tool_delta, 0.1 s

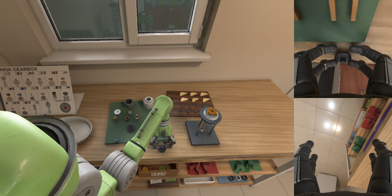R 582 528 108, 0 100 0, -38 0 93, 126, tips 18 -74 147, 18 74 147, -18 74 147, -18 -74 147. L 75 704 331, 1 95 -31, 100 0 5, 22, tips 18 19 131, 18 -19 131, -18 -19 131, -18 19 131. Base. Head 28 46. Camera 713, 0 72 70, 100 0 0

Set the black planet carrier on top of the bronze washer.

R500500500 L501500502500500500501t500501500i500500500m500499500r500500501 B500500500
